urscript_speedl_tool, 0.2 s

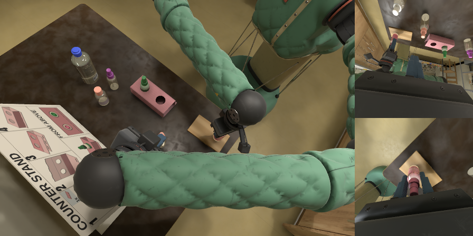R 214 659 205, 0 100 0, -92 0 -38, 32. L 4 499 132, 40 77 50, -78 0 62, 0. Camera 731, 9 93 36, 100 -9 0

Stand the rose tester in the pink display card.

speedl(in_tool([0.001, -0.001, -0.002, 0.01, -0.01, 0.00]), a=5) # right
rq_move(195) # right
speedl(in_tool([0.000, 0.000, 0.000, 0.00, 0.00, 0.00]), a=5) # left
rq_move(255) # left
